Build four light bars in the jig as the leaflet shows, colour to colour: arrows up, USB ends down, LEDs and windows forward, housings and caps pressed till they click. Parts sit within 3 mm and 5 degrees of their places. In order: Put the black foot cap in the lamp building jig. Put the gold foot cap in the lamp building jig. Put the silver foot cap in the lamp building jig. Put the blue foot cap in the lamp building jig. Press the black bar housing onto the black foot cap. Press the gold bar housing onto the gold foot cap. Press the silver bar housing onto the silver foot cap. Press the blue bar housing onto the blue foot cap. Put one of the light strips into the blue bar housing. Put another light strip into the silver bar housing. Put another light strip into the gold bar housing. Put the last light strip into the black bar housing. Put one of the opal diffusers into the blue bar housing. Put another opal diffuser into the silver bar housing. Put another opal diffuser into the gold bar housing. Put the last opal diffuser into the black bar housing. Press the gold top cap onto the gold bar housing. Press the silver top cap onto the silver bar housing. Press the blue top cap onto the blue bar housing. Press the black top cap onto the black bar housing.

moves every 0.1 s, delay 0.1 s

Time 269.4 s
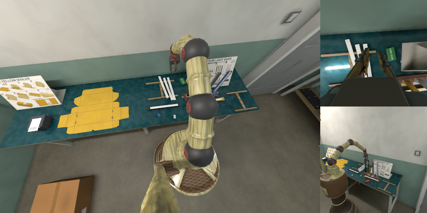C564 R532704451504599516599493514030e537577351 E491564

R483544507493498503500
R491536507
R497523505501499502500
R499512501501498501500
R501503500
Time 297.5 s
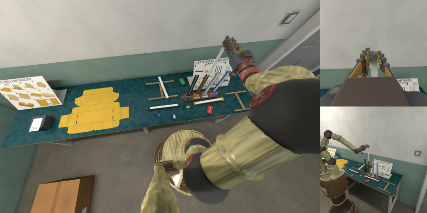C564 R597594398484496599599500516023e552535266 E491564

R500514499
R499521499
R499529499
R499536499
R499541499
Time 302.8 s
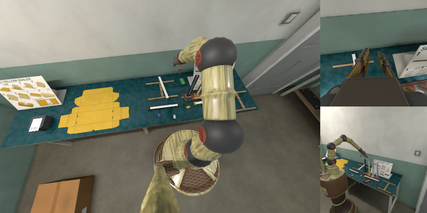C564 R537677445501580560600494506030e542554319 E491564

R464545514481493495500
R464545510481493496500
R463545507482493498500
R462544506483494500500
R463542508486494502500
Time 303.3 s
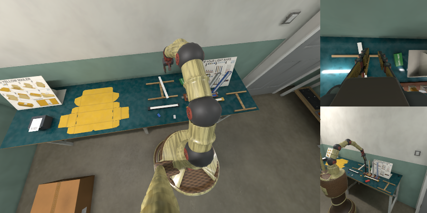C564 R517703451503596528597491521030e532574343 E491564

R466541512490495503500
R471540515494497504500
R478534514497498504500
R486526511
R494515507501499502500
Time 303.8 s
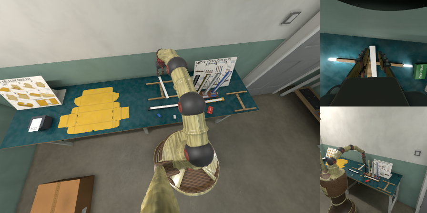C564 R501724457497599512596499528030e524603357 E491564

R499508503502498501500
R501502500
hold
hold
hold
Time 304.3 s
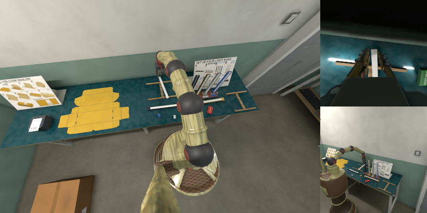C564 R500728459496599513595500530030e523608359 E491564

hold
R502498499
R503498499
R504497499
hold
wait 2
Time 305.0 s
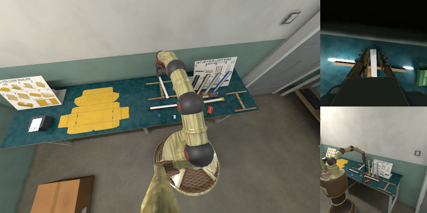C564 R500728459496599513595500530030e523608359 E491564

R500500498
R500503498
R501508498
R501511498
R501513498
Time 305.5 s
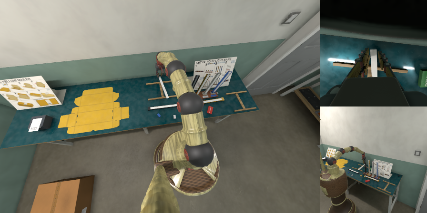C564 R500731459496599513595500530030e523610359 E491564

R501512499
R501509499
R501506498
R501501499
hold
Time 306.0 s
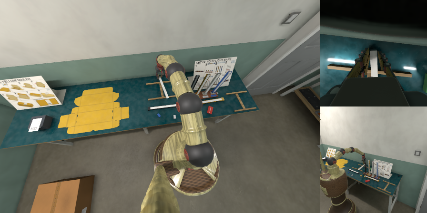C564 R500737459496599513595500530030e523614360 E491564

hold
R501498498500500500485
hold
hold
R501498499
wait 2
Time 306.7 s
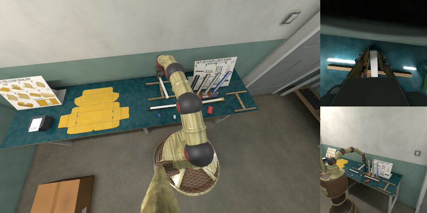C564 R500737459496599513595500530027e523615360 E491564

hold
hold
hold
hold
hold
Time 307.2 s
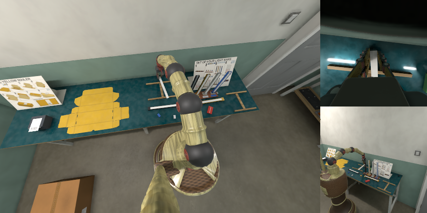C564 R500737459496599513595500530024e523615360 E491564

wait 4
R500498498
hold
hold
hold
R501494499
R502489499
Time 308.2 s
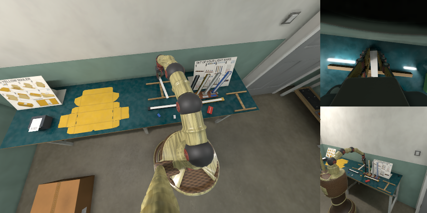C564 R500737459496599513595500530024e523615360 E491564

R503479496
R506471492
R512461487500501499500
R519455482500501497500
R527452482503502495500
